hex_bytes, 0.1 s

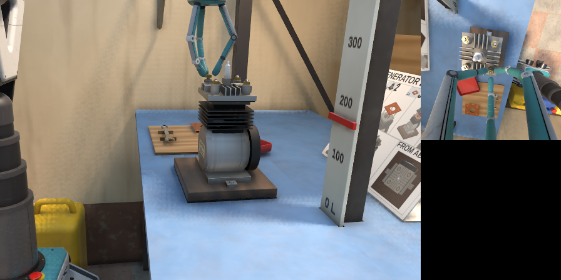R -1 102 894, 6 100 -4, -98 7 16, 18, tips 0 -15 199, 14 8 199, -13 8 199. Camera 1121, 1 29 96, 100 -5 0

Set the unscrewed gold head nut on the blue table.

8028018098057FFAD4E638008008007F27FA80080E7F9800
